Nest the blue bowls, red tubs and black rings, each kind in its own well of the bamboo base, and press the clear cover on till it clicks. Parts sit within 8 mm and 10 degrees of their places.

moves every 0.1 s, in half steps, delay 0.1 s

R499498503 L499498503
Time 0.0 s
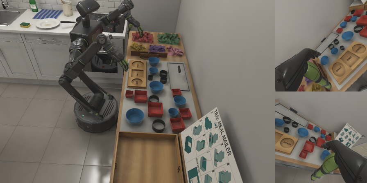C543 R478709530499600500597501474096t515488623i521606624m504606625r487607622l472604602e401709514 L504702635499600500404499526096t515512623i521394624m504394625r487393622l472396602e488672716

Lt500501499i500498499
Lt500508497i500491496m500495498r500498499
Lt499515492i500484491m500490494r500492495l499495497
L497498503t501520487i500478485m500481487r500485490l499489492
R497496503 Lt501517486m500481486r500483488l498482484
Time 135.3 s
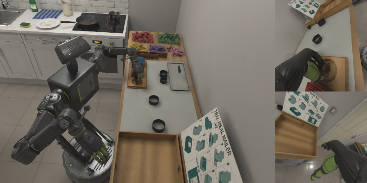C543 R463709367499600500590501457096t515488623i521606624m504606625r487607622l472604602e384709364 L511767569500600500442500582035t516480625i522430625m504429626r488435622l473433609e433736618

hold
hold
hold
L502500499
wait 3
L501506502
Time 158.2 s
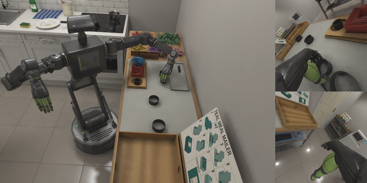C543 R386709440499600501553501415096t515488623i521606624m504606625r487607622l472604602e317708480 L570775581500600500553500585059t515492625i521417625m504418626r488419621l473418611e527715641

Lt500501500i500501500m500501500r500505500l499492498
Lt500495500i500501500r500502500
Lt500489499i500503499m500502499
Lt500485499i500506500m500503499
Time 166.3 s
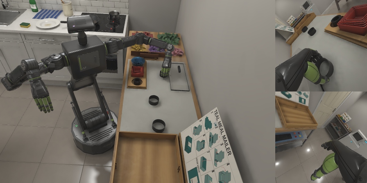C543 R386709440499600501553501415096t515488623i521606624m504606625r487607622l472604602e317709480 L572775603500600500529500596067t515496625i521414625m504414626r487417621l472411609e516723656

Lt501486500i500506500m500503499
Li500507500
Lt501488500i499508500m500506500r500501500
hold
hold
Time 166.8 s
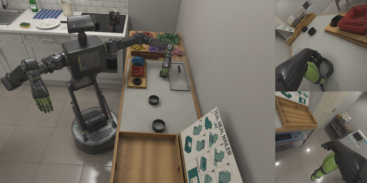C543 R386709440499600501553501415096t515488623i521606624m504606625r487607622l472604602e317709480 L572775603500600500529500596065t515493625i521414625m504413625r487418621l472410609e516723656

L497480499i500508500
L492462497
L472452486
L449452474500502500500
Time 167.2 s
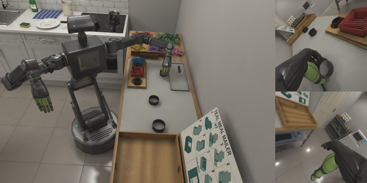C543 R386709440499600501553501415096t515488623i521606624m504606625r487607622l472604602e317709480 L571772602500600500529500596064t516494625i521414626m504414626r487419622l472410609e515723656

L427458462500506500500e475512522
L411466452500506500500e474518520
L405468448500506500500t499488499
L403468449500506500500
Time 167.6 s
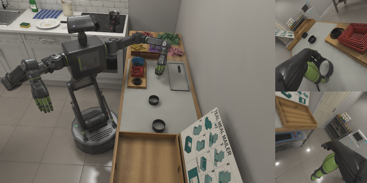C543 R386709440499600501553501415096t515488623i521606624m504606625r487607622l472604602e317709480 L557763595501600500532499595064t516494625i521414626m504414626r487419622l472410609e510725660

L403472449501506502500
L403474449499506503500e490508507
L400482448498506501500e495508502
L403494449498506501500e498502501
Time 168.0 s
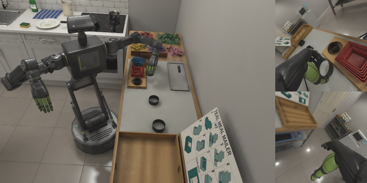C543 R386709440499600501553501415096t515488623i521606624m504606625r487607622l472604602e317709480 L536757583501600501537499593064t514494624i521415626m504414626r487419622l472410609e506726663

L407510452499506503500e502496499
L417520456499506503500e507494495
L440522467e507496495
L463516479498502501500
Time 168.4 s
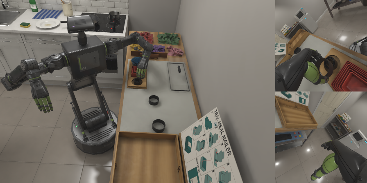C543 R385709440499600501553501415096t515488623i521606624m504606625r487607622l472604602e317709480 L517759573500600501541499591064t514494624i521415626m504414626r487419622l472410609e507726663

L483510490
Lt501487500
hold
hold
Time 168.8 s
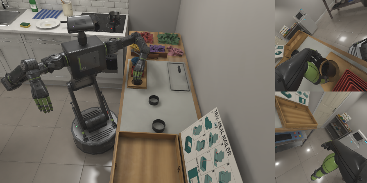C543 R386709440499600501553501415096t515488623i521606624m504606625r487607622l472604602e317709480 L512761570500600500541500591064t514494624i521415626m504414626r487419622l472410609e507725662

hold
hold
L503498501
hold
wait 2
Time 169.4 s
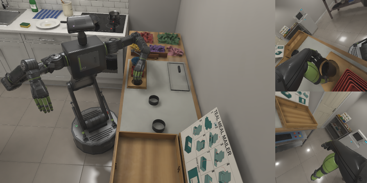C543 R386709440499600501553501415096t515488623i521606624m504606625r487607622l472604602e317709480 L512761570500600500541500591064t515494624i521414626m504414626r487419622l472410609e507725662

L498506501
L499516503
L499530503499500498500
L499540503
L501538502
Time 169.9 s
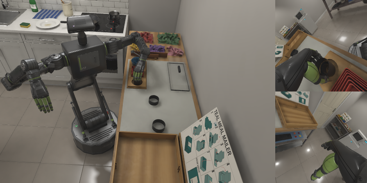C543 R386709440499600501553501415096t515488623i521606624m504606625r487607622l472604602e317709480 L512765571500600500541500591064t515494624i521414626m504414626r487419622l472410609e506725663

L500530500
L500520500
L500512500e498506501
hold
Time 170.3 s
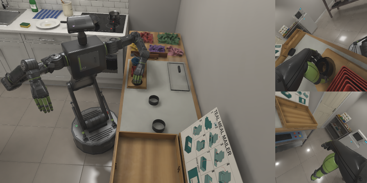C543 R386709440499600501553501415096t515488623i521606624m504606625r487607622l472604602e317709480 L512772571501600499541500591064t515494624i521414626m504414626r487419622l472410609e506725664

hold
hold
L500500500t501494500i500504500m500502500
Lt500499500i500501500m500501500
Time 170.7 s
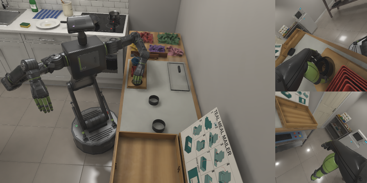C543 R386709440499600501553501415096t515488623i521606624m504606625r487607622l472604602e317709480 L512773571501600499541500591064t515494624i521414626m504414626r487419622l472410609e506726664

Lt500502500i500498500m500498500r500498500l500498499
L500494500t500504500i500496500m500495500r500495500l500496498
L498480501t500510500i500489500m500488500r500483500l500492496
L500464500t500517499i500482499m500482500r500477500l500489495
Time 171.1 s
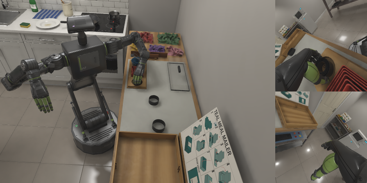C543 R386709440499600501553501415096t515488623i521606624m504606625r487607622l472604602e317709480 L512772571501600499541500591071t515497624i521411626m504410626r487416622l473410609e506725664

L505450491t500513499
L513444479t500506499
L530460454m500498499l499493497
L546478430l499493497
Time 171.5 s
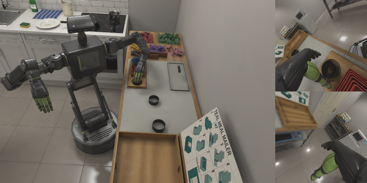C543 R385709440500600501553501415096t515488623i521606624m504606625r487607622l472604602e317709480 L514762568501600499541500591096t515512623i521396625m504394626r487395622l473403606e509724662

L554490415
L557496411l499497498
L558502409500500500500
L556506410
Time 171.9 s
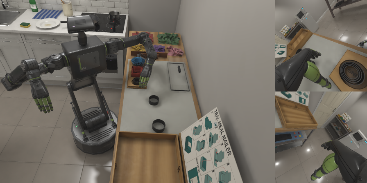C543 R386709440499600501553501415096t515488623i521606624m504606625r487607622l472604602e317709480 L526761549500600500541500591096t515512623i521396625m504394625r487394622l472397603e524716646

L557510411
L558512413e535468406
L553514418e528472409
L549514424497500499500e520478412
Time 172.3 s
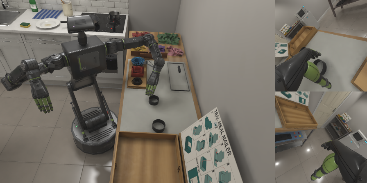C543 R386709440499600501553501415096t515488623i521606624m504606625r487607622l472604602e317709480 L538763530500600500541500591096t515512623i521396625m504394625r487394622l472396602e534709626

L535514445e512490433
L523508468e506500460
L510502487
hold
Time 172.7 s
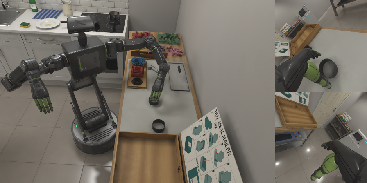C543 R386709440499600501553501415096t515488623i521606624m504606625r487607622l472604602e317709480 L545766519500600500542500591096t515512623i521396625m504394625r487394622l472396602e537706611

hold
hold
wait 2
L499498503
L498498505
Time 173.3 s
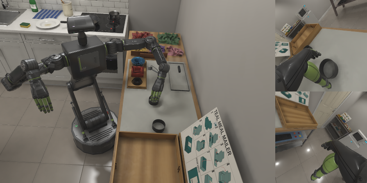C543 R386709440499600501553501415096t515488623i521606624m504606625r487607622l472604602e317709480 L545766519500600499542501591096t515512623i521396625m504394625r487394622l472396602e537706611

hold
hold
hold
L498510501t500497501i500505500m500506500r500505500l500501501
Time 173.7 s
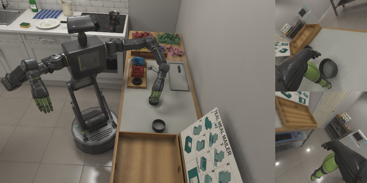C543 R386709440499600501553501415096t515488623i521606624m504606625r487607622l472604602e317709480 L545766519500600499541501591096t515512623i521396625m504394625r487394622l472396602e537707611

L496524502
L497536503503502501500t500497501i500503500m500506500r500505500
L499536503t500494501i500498499m500506501r500505500l500502501
L498528501500500500500i500496498m500506500r500505500l500503502
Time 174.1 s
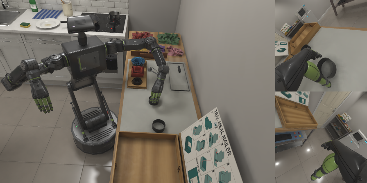C543 R386709440499600501553501415096t515488623i521606624m504606625r487607622l472604602e317709480 L545771519500600500542500591092t515509624i521405627m504400625r487399622l472397603e537708610

L499518503t500496500i500492498m500505500r500505500
Lt500497500m500505500r500505500l500499500
Lt500497499m500505500r500505500l500502501
Lt500496500i500497499m500505500r500505500l501503502
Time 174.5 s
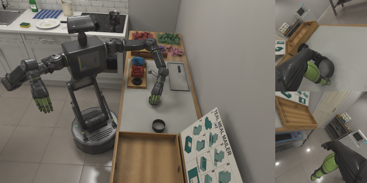C543 R386709440499600501553501415096t515488623i521606624m504606625r487607622l472604602e317709480 L545776519500600500542500591085t515503625i521399626m504406625r487406622l472399604e538709610

Lt500496500m500505500r500505500l500504502
Lt500498500m501500500r500499500l500505502
Lt500493501i500502501m500501500
Lt500488501i500505501m500503500
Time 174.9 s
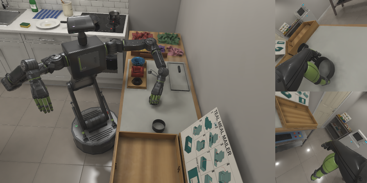C543 R386709440499600501553501415096t515488623i521606624m504606625r487607622l472604602e317709480 L545776519500600500542500591082t515501624i521397625m504409625r487411622l472404607e538709610

L498498501t500487501i500506502m500505500
hold
Lm500508500r500501500
L499490503t499491500
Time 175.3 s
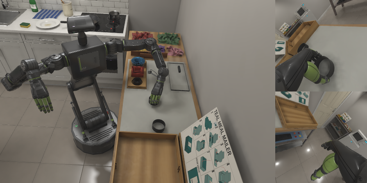C543 R386709440499600501553501415096t515488623i521606624m504606625r487607622l472604602e317709480 L545776519500600500542500591077t516496625i521402627m504407625r487408622l472407608e538709610

L499476503i500501500
L492460512m501509499
L482452528500502500500
L469456549500504500500
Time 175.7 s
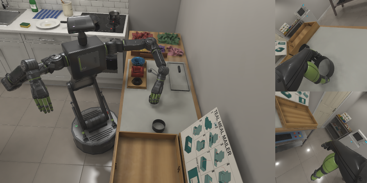C543 R386709440499600501553501415096t515488623i521606624m504606625r487607622l472604602e317709480 L544772520500600500542500591075t516496625i521404627m503407626r487409622l472407608e537709611

L456464569500504500500
L449472582500506500500
L446478585500506500500
L446482585500506500500
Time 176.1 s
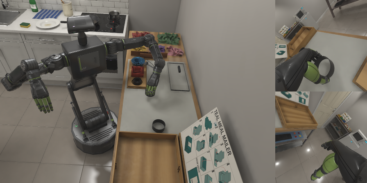C543 R386709440499600501553501415096t515488623i521606624m504606625r487607622l472604602e317709480 L536764533500600500545500589076t516496625i521404627m504407625r487409622l472407608e534710627

L444486586501506502500
L444490586501506502500
L444492586501506502500e446538576
L448496584500506500500e440544572
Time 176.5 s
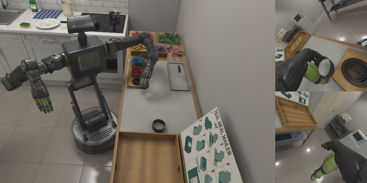C543 R386709440499600501553501415096t515488623i521606624m504606625r487607622l472604602e317709480 L524761552500600500549500587076t516496625i521404627m504407625r487409622l472407608e525715645

L450500579500506500500e439540564
L458502564503506501500e449528549
L472504545e462524532
L486500522e479514516
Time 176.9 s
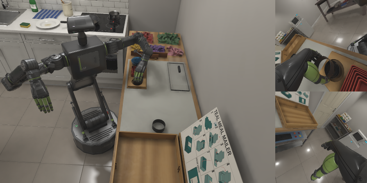C543 R386709440499600501553501415096t515488623i521606624m504606625r487607622l472604602e318709480 L514761568501600500552500585076t516496625i521404627m504407625r487409622l472407608e512724659

L494500507e492502508
hold
hold
hold
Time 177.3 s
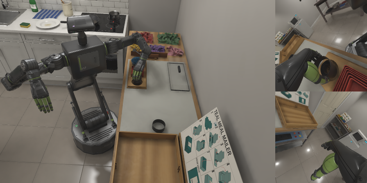C543 R386709440499600501553501415096t515488623i521606624m504606625r487607622l472604602e317709480 L512761571500600500553500585076t516496625i521404627m504407625r487409622l472407608e509725661

hold
hold
L500500500
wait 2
L500498500
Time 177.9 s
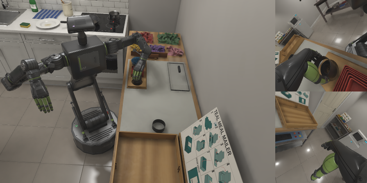C543 R386709440499600501553501415096t515488623i521606624m504606625r487607622l472604602e317709480 L512761571500600500553500585076t516496625i521404627m504407625r487409622l472407608e510725661

hold
L500500500
L502506499
L503516501499500503500
L503528501
L500538500
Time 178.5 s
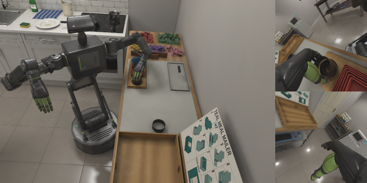C543 R386709440499600501553501415096t515488623i521606624m504606625r487607622l472604602e317709480 L512764571499600500553501585076t516496625i521404627m504407625r487409622l472407608e509725661

L500538500
L500530500
L500518500
L500510500
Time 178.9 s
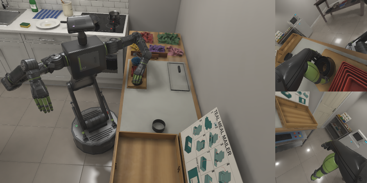C543 R386709440499600501553501415096t515488623i521606624m504606625r487607622l472604602e317709480 L512772571499600500553501585076t516496625i521404627m504407625r487409622l472407608e509724661

L500504500
hold
hold
L500500500t498493500m500507500
Lt499498500m500502500
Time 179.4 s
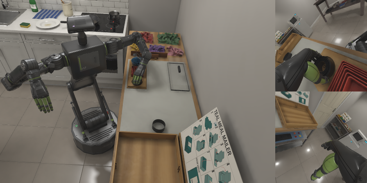C543 R386709440499600501553501415096t515488623i521606624m504606625r487607622l472604602e317709480 L512773571499600500553501585076t516497625i521404627m504407625r487409622l472407608e509724661

Lt500501500i500499500m500499500r500499500l500499500
L498494501t501503500i500497499m500497500r500496500l500498499
L498480501t501505500i500495499m500495500r500494500l500495498
L500464500t500518497i500484493m500483498r500484498l500484491e501506497
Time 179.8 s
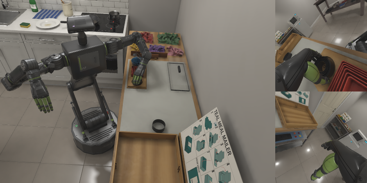C543 R386709440499600501553501415096t515488623i521606624m504606625r487607622l472604602e317709480 L512772571499600500553501585080t516499625i521402626m504405625r487406622l472406607e509724662

L503450492500498500500i500487494m500485497r500486498e511504486
L507444477501496502500i500495498m500490498r500488498l500490494e527492477
L519456448500488500500t500503498i500498499e546478460
L526474421500482500500e560468443
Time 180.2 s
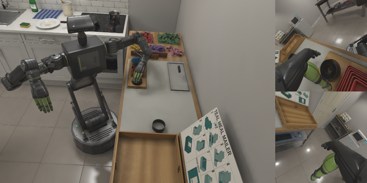C543 R385709440499600501553501415096t515488623i521606624m504606625r487607622l472604602e317709480 L514762567499600500551501586096t515516622i521393624m504390623r487390620l472391599e511724659

L530482404500478500500l500501500e566460427
L532488399500476500500
L534490398500476500500
L532492399500476500500
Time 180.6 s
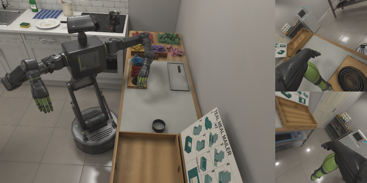C543 R386709440499600501553501415096t515488623i521606624m504606625r487607622l472604602e317709480 L519759550499600500538500593096t516515621i521394624m504389623r487389619l472392599e525716645

L532492399497476499500
L533494400497476499500
L533498400499476498500e526462405
L534500400499476498500
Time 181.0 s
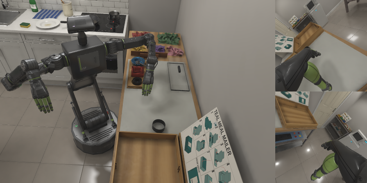C543 R386709440499600501553501415096t515488623i521606624m504606625r487607622l472604602e317709480 L527758525498600501519500598096t516516621i521394624m504389623r487389619l472392599e534708626

L534500400499476498500
L533506400499476498500
L533508400499476498500
L534508400497476499500e494488398
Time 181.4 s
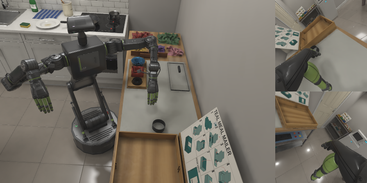C543 R386709440499600501553501415096t515488623i521606624m504606625r487607622l472604602e317709480 L535759502499600501501499600096t516516621i521394624m504389623r487389619l472392599e537702604

L535510401497476499500e488492398
L535512401499476498500e481500397
L533516402499476498500e473506394
L534518404499476498500
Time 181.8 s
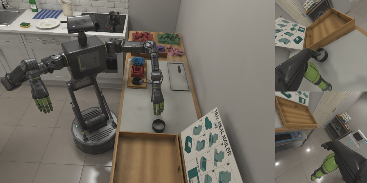C543 R386709440499600501553501415096t515488623i521606624m504606625r487607622l472604602e317708480 L542761480498600500484499599096t516516621i521394624m504389623r487389619l472392599e535700582

L534518409499478498500
L531518416499480498500
L522514440499484498500
L515510465499490498500
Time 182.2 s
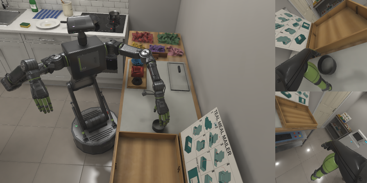C543 R385709440499600501553501415096t515488623i521606624m504606625r487607622l472604602e317709480 L548765461499600501469499595096t516516621i521394624m504389623r487389619l472392599e526705560

L510504487
hold
hold
L502498504
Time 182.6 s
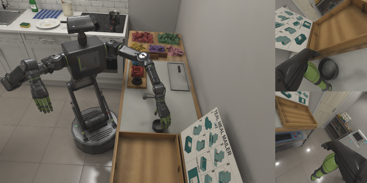C543 R385709440500600501553501415096t515488623i521606624m504606625r487607622l472604602e317709480 L549766457499600500466499594096t516516621i521394624m504389623r487389619l472392599e522708553

L501500502t500498502i500506501m500505502r500505502l500505504
L500512504t500497502
L500524504t500496502i501505501m500505502
L501534506t500494502i501499499m500504501r500504501l500503502
